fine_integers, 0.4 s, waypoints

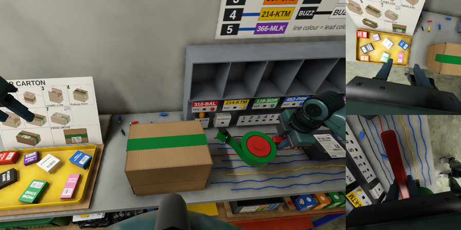R 468 -364 181, 21 -1 -98, -98 1 -21, 22. L 405 381 368, 26 -1 -97, -1 -100 1, 56. Base. Head 0 44. Camera 111 1 656, 72 0 -70, 0 -100 0
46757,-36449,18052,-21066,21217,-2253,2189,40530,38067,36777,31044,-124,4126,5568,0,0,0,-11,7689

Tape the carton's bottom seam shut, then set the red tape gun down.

45793,-47359,14638,-19779,24400,175,43,40528,38019,36801,31049,-125,4127,5568,-2,6,-2,-3,7687
